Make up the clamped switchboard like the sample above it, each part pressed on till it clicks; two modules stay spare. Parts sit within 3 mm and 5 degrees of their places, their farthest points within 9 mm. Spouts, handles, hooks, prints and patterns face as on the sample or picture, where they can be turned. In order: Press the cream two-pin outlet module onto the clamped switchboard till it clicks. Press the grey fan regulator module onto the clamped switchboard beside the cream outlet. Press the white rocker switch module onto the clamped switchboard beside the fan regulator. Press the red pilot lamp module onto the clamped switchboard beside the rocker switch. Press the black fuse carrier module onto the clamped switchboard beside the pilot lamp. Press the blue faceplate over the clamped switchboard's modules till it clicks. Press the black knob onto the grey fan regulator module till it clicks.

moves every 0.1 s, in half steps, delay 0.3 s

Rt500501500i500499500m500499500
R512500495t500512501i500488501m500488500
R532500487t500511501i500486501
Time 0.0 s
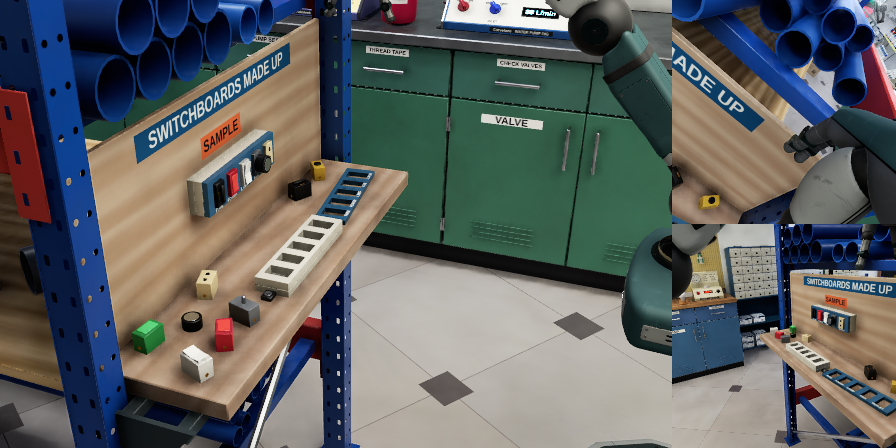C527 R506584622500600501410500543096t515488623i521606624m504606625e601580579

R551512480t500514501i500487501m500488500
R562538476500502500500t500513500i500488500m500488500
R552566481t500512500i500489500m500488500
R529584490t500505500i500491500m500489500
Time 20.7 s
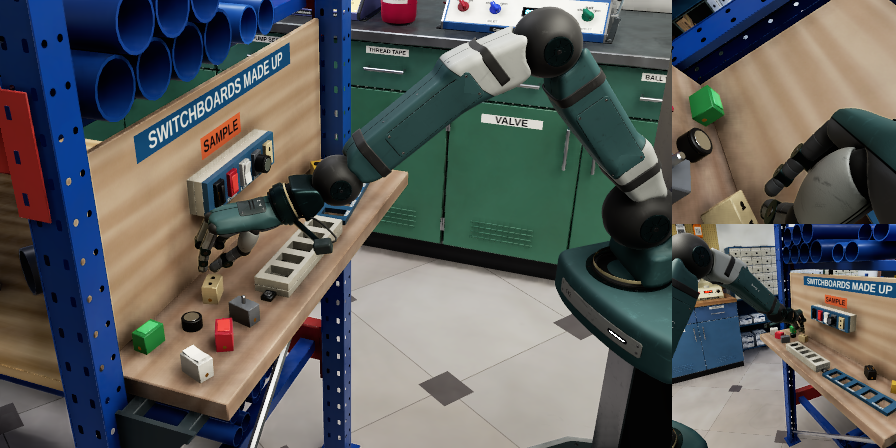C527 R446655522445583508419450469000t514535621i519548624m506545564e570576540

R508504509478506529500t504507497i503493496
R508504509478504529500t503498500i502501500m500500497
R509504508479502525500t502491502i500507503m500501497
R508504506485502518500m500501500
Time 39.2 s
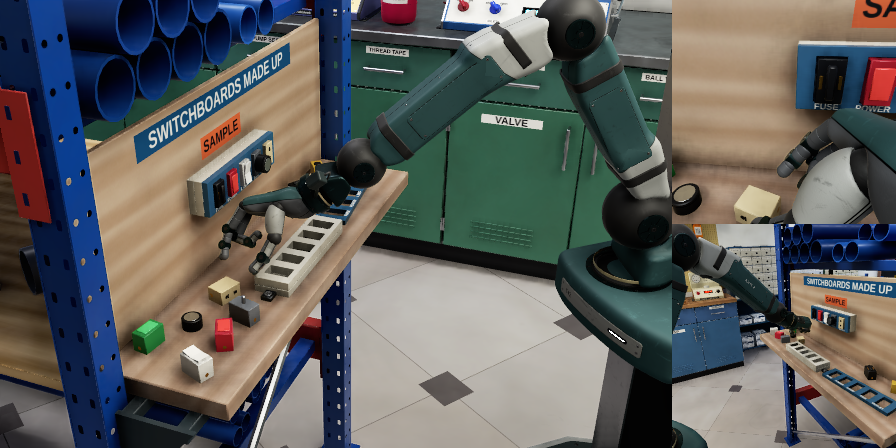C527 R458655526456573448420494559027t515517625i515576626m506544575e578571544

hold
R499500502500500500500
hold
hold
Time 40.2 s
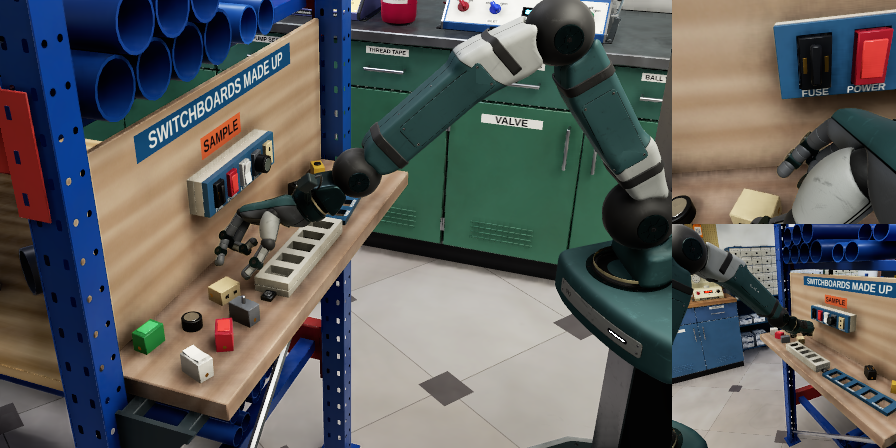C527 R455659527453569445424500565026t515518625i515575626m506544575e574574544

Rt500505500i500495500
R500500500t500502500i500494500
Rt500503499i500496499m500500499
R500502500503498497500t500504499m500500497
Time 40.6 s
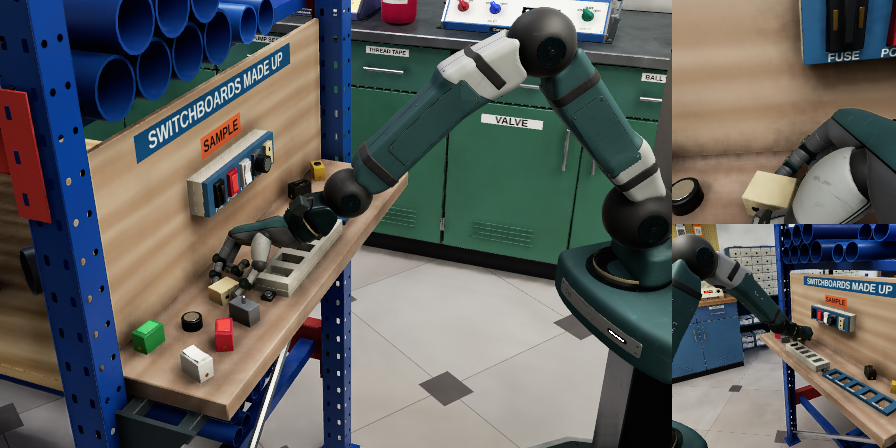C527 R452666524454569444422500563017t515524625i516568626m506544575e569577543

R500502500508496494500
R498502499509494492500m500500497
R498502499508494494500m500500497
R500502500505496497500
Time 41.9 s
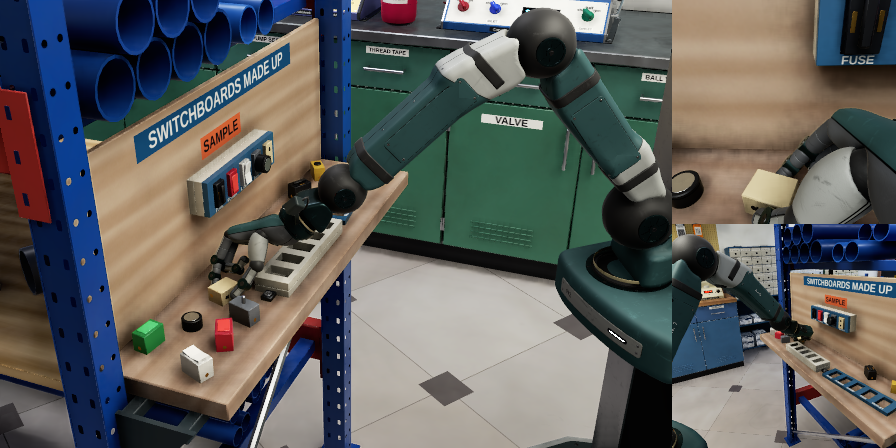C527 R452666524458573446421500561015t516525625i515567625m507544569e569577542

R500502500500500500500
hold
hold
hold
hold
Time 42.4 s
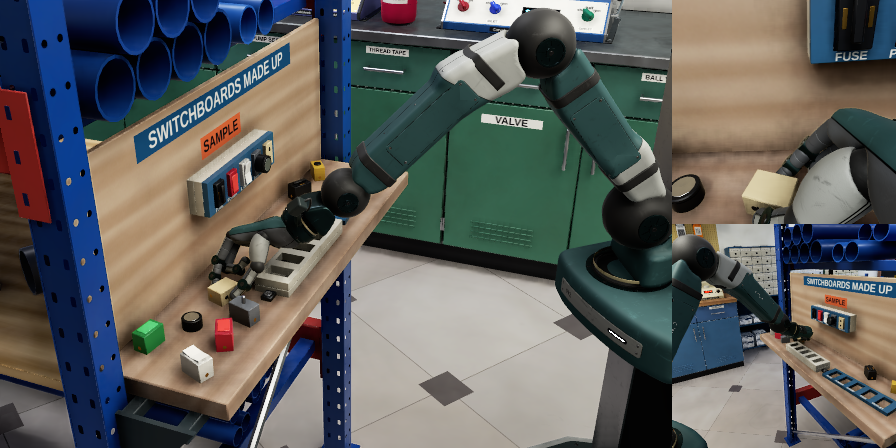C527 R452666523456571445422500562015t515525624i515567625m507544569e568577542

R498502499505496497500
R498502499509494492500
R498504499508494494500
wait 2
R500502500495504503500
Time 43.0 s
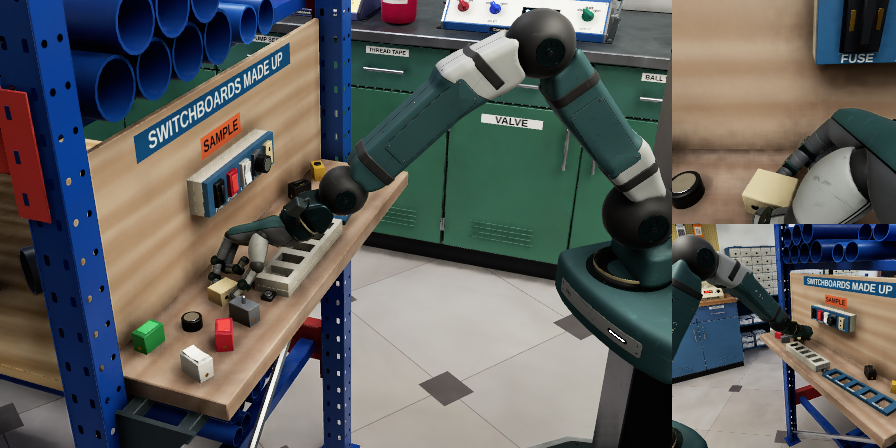C527 R452666523459574446420500560015t516525624i515567625m507544569e568577542

R501502498488508508500t498504499
hold
R500502500496502502500
R500502500
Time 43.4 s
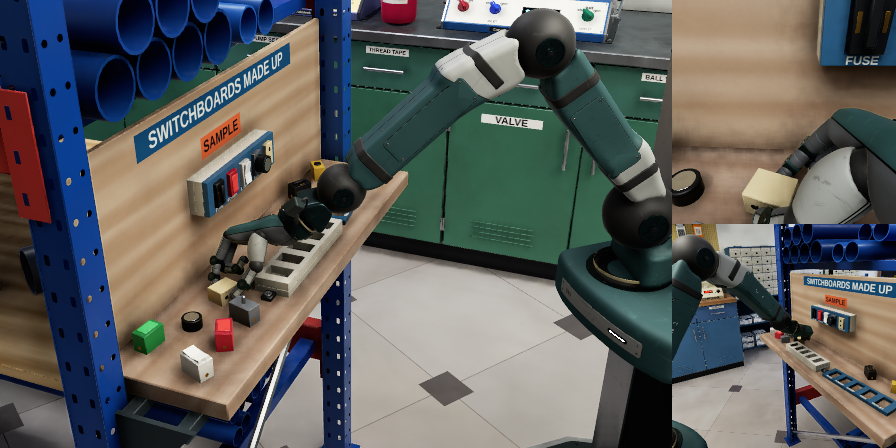C527 R452666523459574446420500560015t516525624i515567625m507544569e568577542

hold
hold
hold
hold
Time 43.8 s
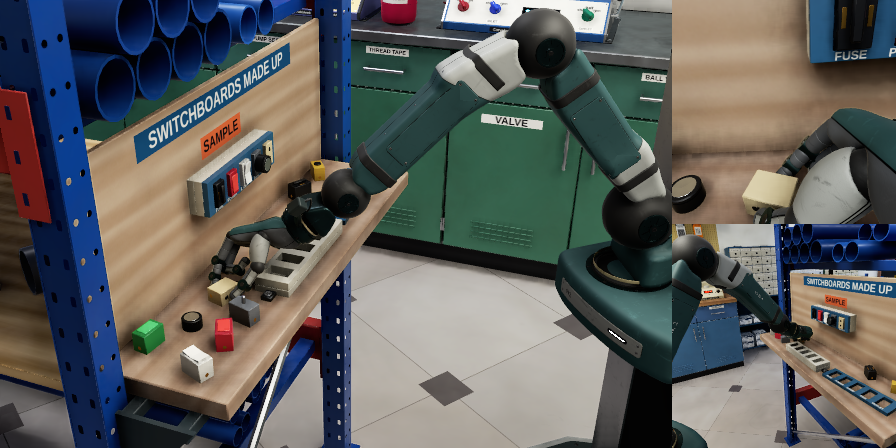C527 R452666523456570444422500562015t515525624i515567625m507544569e568577542

R498502499504498498500
R498504499507496495500
R498504499508494494500
R498504499508494494500
R498504499
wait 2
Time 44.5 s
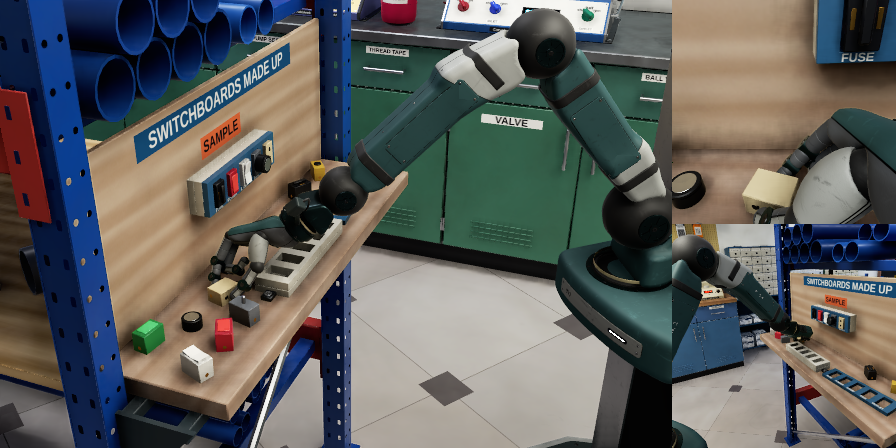C527 R452667523459573446420500560015t515525624i515567625m507544569e568577542

R500504500495504503500
R500502500492506506500
R498502499493504505500
R498502499
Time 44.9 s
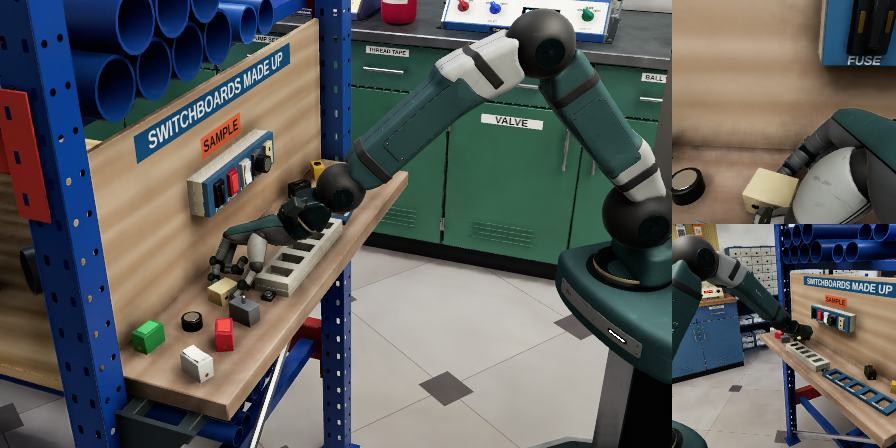C527 R452667523461575447419500559015t515525624i515567625m507544569e568577542

hold
hold
hold
R498502499501500498500
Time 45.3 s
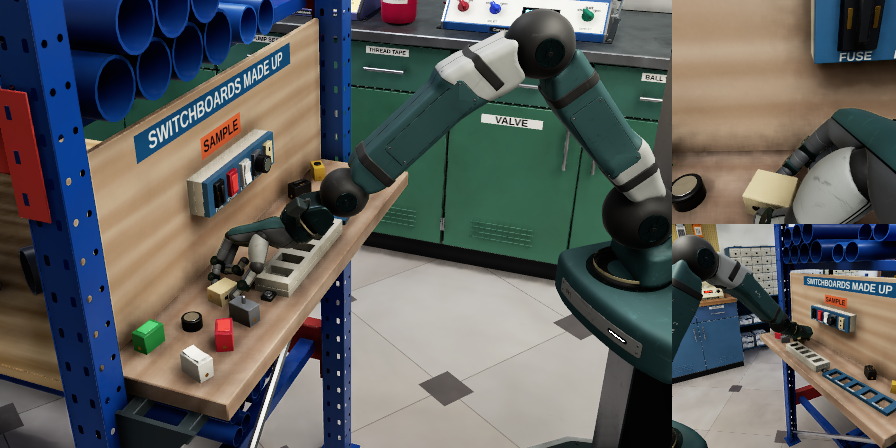C527 R452666523457571445421500562015t515525624i515567625m507544569e568577542

R498502499507496495500
R496504499513490490500
R496502499519486487500
R496502499520484485500
R494502498523480485500
R494502498526478485500
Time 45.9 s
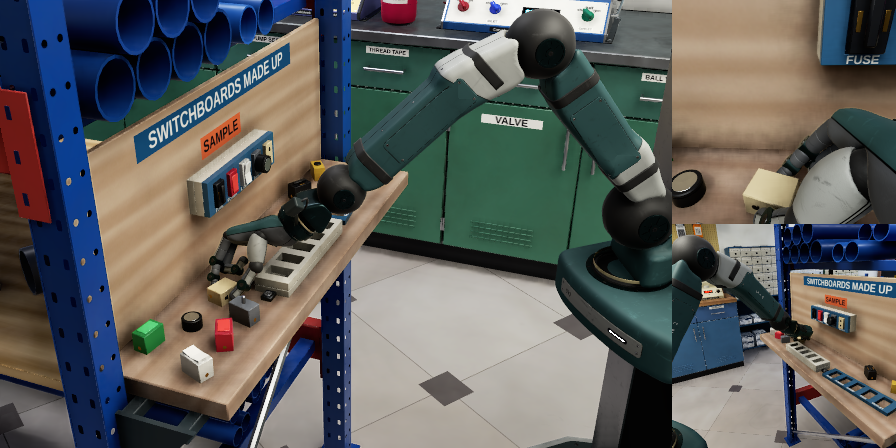C527 R452667523461575447419500559015t515525624i515567625m507544569e568578542

R494502498526474485500
R494502498527474486500
R494502498526472488500
R495502496526470491500
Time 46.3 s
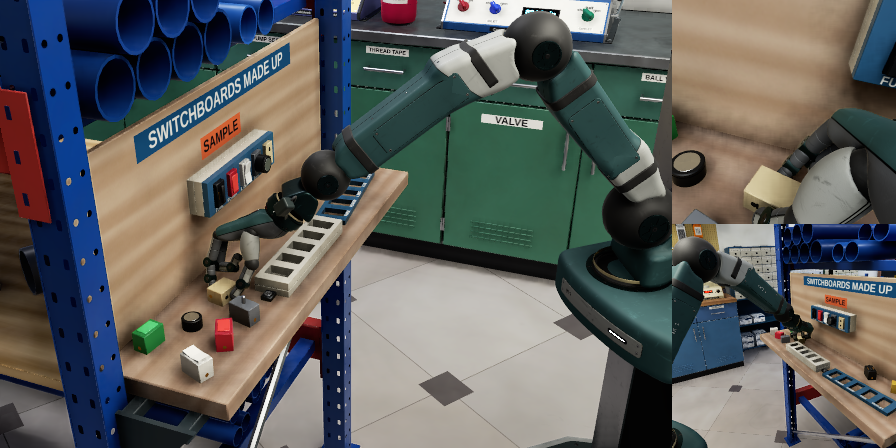C527 R451666523476586456412499548015t516525624i515567625m507544569e567578542

R495502496525470492500
R497504497526470493500
R497504497525468495500
R497504497524468496500
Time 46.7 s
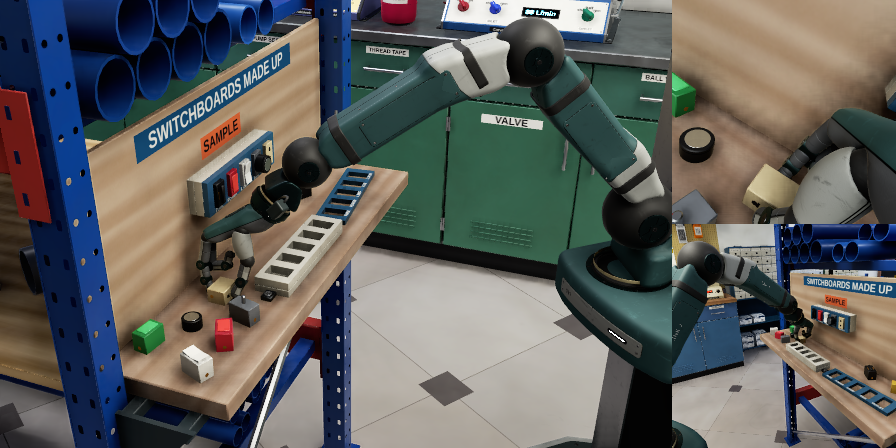C527 R451666523491595470404500529015t516525624i515567625m507544569e564580541

R497504497523468498500
R500504497524468499500
R500504497523468501500
R500504497523468504500
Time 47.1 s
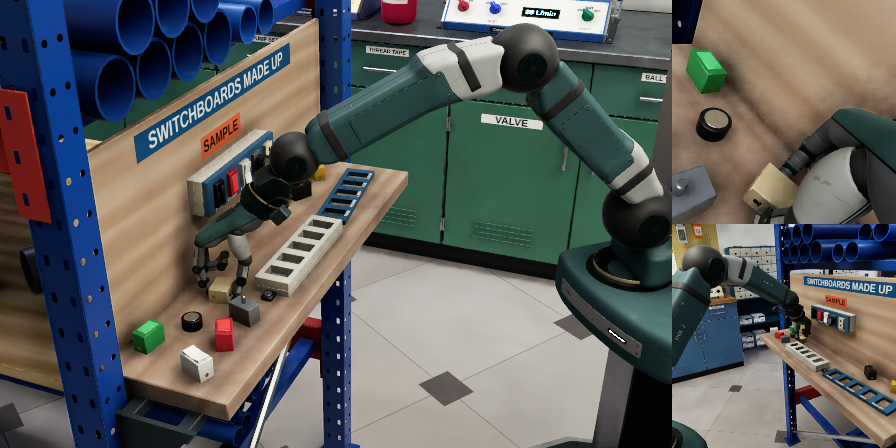C527 R451666524499599487400500507015t516525624i515567625m507544569e562582541

R500504497523468504500
R500504497523468504500
R501504498523468506500
R501504498522468508500
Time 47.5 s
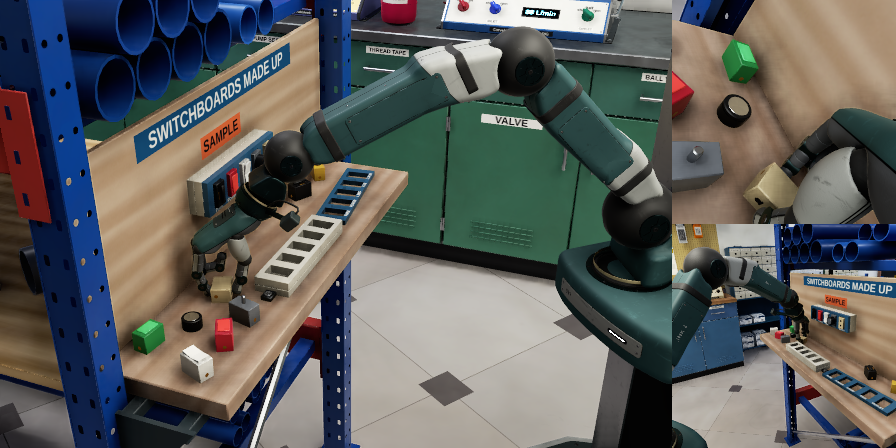C527 R450667524499600503401500484015t515525624i515567625m507544569e561583540

R501504498524470509500
R501504498522470511500
R503504500524470512500
R503506500522470514500
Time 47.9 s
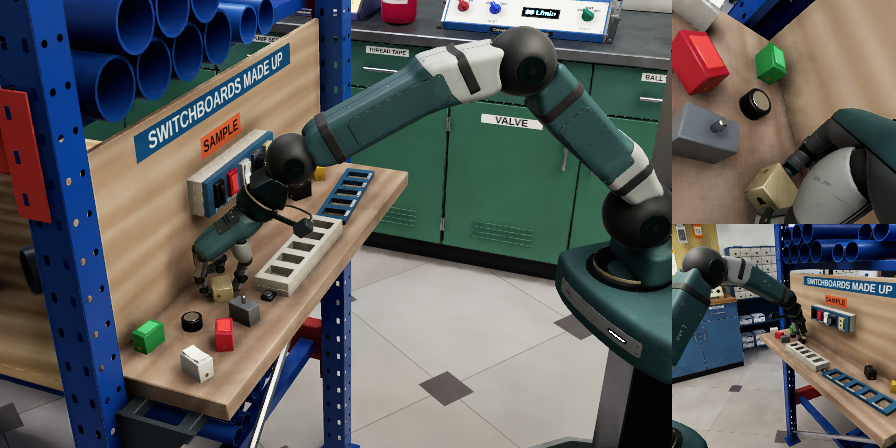C527 R450667524492598519408500462015t515525624i515567625m507544569e562583539

R503506500523472516500
R506506500523474516500
R506506500523474519500
R504506501522476521500
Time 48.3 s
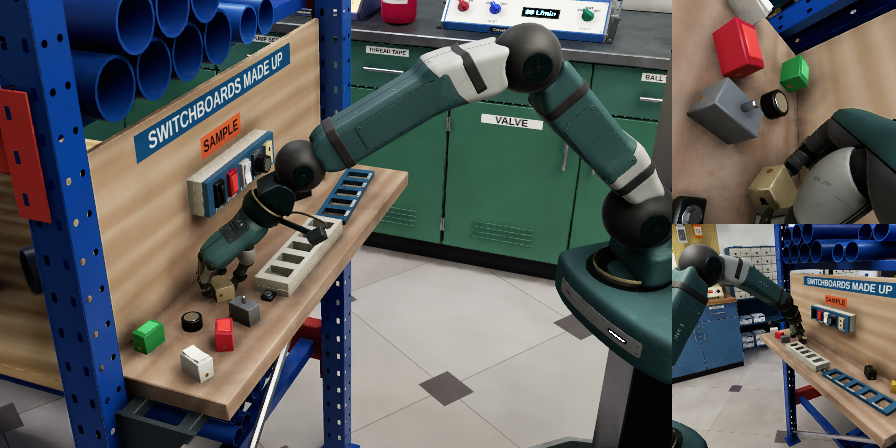C527 R450667524478592531418500442015t515525624i515567625m507544569e563581539

R504504501520478520500
R503504500519482518500
R503504500516486518500
R503504500513488516500
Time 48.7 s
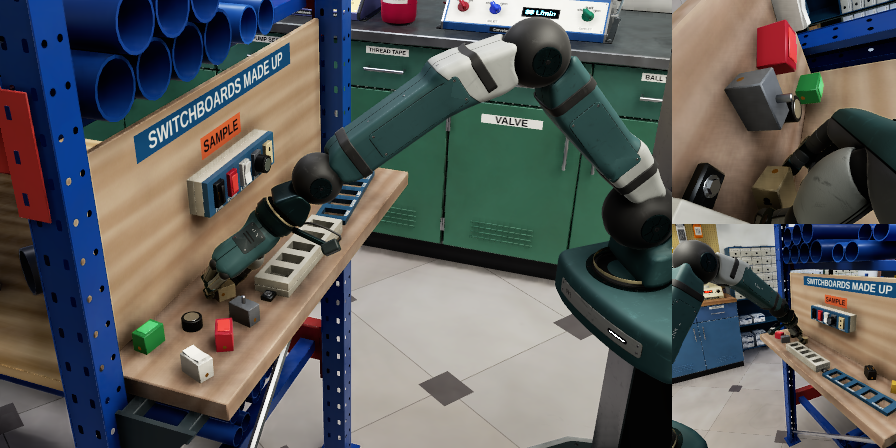C527 R451667525459582539430500428015t514525624i515567625m507544569e566579539

R502504501508492509500
hold
hold
R500500500500500500500t500502499
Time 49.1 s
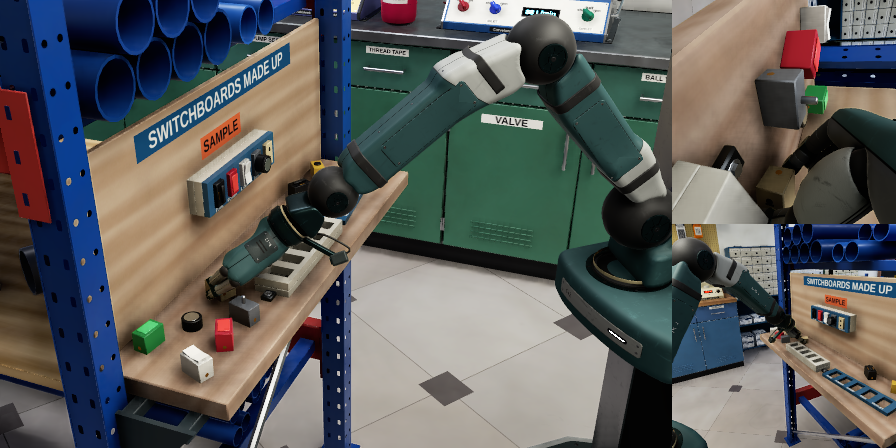C527 R451667525444571543439500421015t514525624i515568625m507544569e568578538

Rt500501500i500499500
R500498500t500499500i500501500
R499494502t500497500i500503500
R499478502t500495500i500505500
R500460500497502500500t500488500i500512500m500500502
R506454500488508498500t501491500
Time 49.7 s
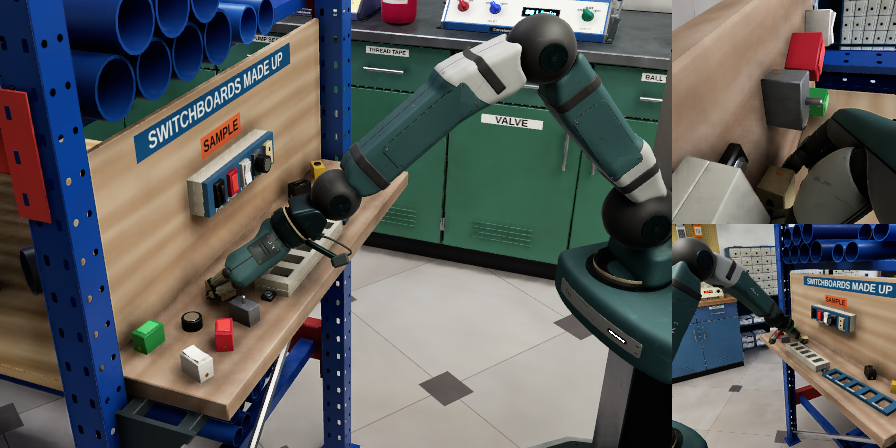C527 R451667525443570543440500420017t514524624i515569626m507544569e568578538

R508460496478514498500m500500504
R510474498474518497500i500502500m500500504
R510486498471520497500
R510492498470520496500
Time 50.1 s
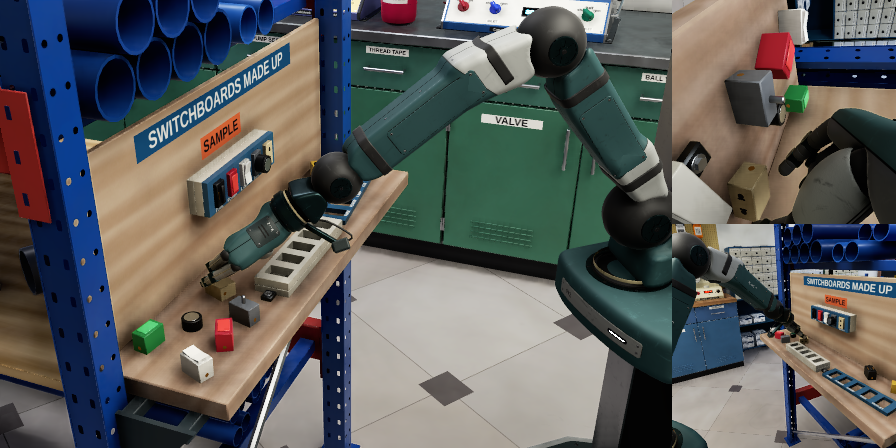C527 R451660524445572542437496423032t515514624i515580626m507544570e571576539

R511496496470520496500
R511498499470520496500
R511498499470520496500
R510498501471520497500
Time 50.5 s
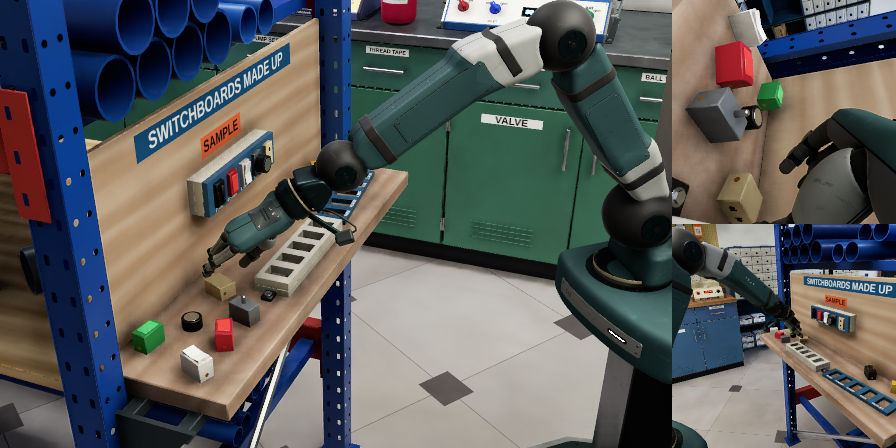C527 R454657523452582533426483435034t515513624i515581626m507544574e574574540

R510498501471520497500
R509498502471520497500
R509500505471522497500
R509500505469522497500
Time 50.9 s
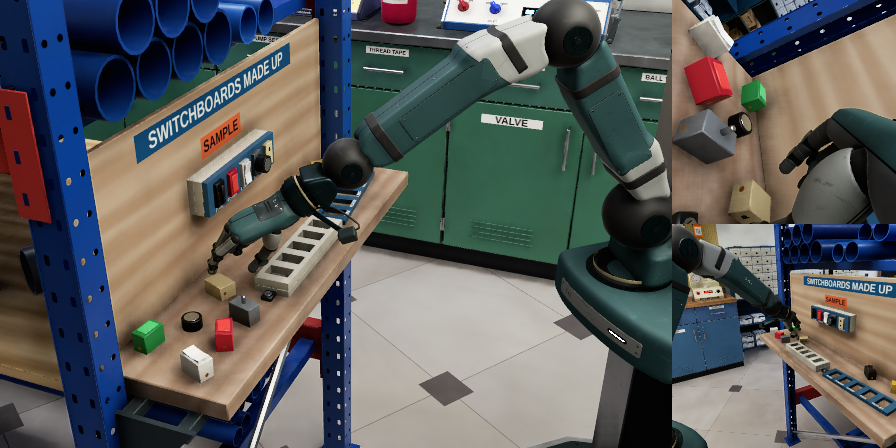C527 R456657523459589521417472452034t515513624i515581626m507544574e576573540

R508500506470522498500
R506500508471520497500
R508500509471520497500
R507500511471522497500
